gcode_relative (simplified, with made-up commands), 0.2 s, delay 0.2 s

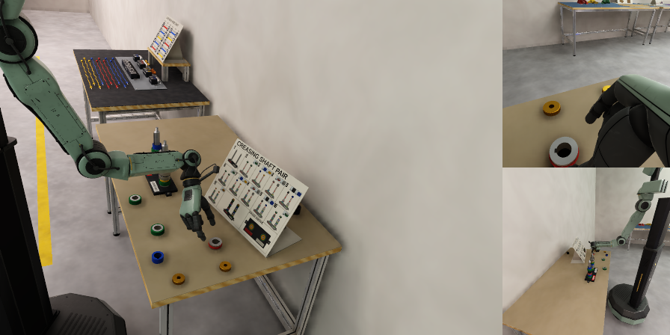R 576 163 68, 51 -9 -85, -17 -99 0, 46, tips 20 11 149, 20 100 150, 8 52 90, -14 49 79. Base. Camera 743 -841 947, -4 86 -51, 98 12 13

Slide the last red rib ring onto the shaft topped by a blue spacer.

G91 G1 X11.9 Y-1.8 Z-19.7 A0.0 B0.0 C0.0 S38.5
M100 (thumb) 0.0 1.0 0.0
M100 (index) 0.0 -1.0 0.0
